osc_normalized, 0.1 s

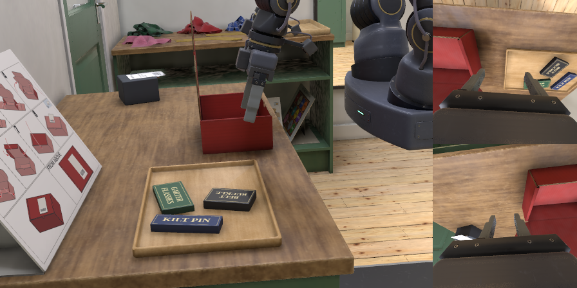R 425 -197 136, 50 0 -87, 1 100 0, 41. L 448 213 122, 28 -1 -96, 3 100 0, 89. Base. Camera 540 1277 407, -2 -95 -31, -100 4 -6

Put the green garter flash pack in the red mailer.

[0.003, 0.001, -0.001, 0.000, 0.000, 0.000, 0.26, 0.043, 0.070, -0.003, 0.007, 0.015, -0.093, -0.61, 0.000, 0.000, 0.000]
